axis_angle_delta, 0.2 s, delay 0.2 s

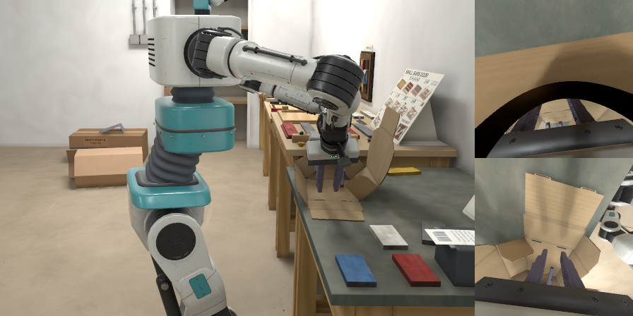R 394 -117 828, 21 53 -82, -96 27 -7, 33. L 463 9 799, -23 -58 -78, 93 -37 0, 60. Base. Camera -199 -1328 1225, 26 94 -23, 96 -26 0

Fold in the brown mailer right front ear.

right position: -4.1 -4.5 0.6; rotation: -0.77 -0.05 0.63 17.4; gripper: 0.0
left position: -0.1 0.0 -1.4; rotation: 0.98 -0.22 0.04 0.9; gripper: 6.0
base: 0.0 0.0 0.0
